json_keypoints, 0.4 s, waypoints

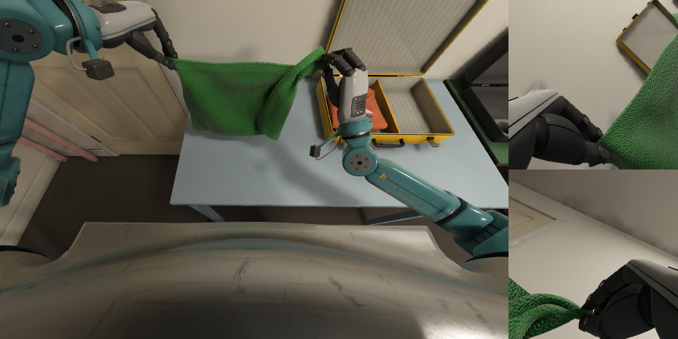R 491 -152 313, 94 35 -1, 1 0 100, 0, tips 15 42 124, 21 56 125, 5 49 123. L 493 188 316, 32 -17 -93, -82 43 -37, 0, tips 16 -40 126, 23 -54 127, 4 -49 126. Base. Head 1 66. Camera 130 1 554, 41 0 -91, 1 -100 0
{"right": {"points": [379.2, -194.9, 314.1, 491.3, -152.4, 302.6, 491.6, -152.5, 322.6], "thumb": [15.0, 42.4, 123.8], "index": [21.1, 56.3, 125.3], "middle": [4.6, 48.8, 123.1]}, "left": {"points": [454.2, 207.8, 427.6, 484.9, 192.0, 312.3, 501.4, 183.3, 319.6], "thumb": [15.6, -40.3, 126.1], "index": [23.0, -53.6, 126.7], "middle": [3.9, -48.8, 126.4]}, "base": [0.0, 0.0, 0.000], "head": [0.011, 1.151]}

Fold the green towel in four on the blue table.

{"right": {"points": [375.5, -189.5, 273.4, 486.4, -146.7, 292.4, 481.9, -148.5, 311.8], "thumb": [16.9, 54.2, 119.0], "index": [20.3, 46.7, 121.7], "middle": [3.9, 48.2, 122.8]}, "left": {"points": [450.2, 211.2, 418.2, 478.4, 195.7, 302.1, 495.1, 186.7, 309.2], "thumb": [16.1, -60.2, 119.2], "index": [20.3, -39.6, 121.3], "middle": [4.6, -42.5, 123.2]}, "base": [0.0, -0.1, 0.000]}
